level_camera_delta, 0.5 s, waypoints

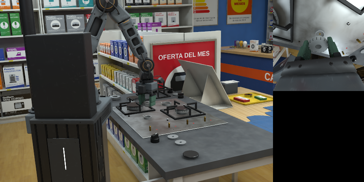R 35 385 1430, 0 100 1, 80 1 -61, 51. Base. Camera 470, -1 22 98, 100 5 0

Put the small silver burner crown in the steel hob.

R503501490499498500488 B500500500
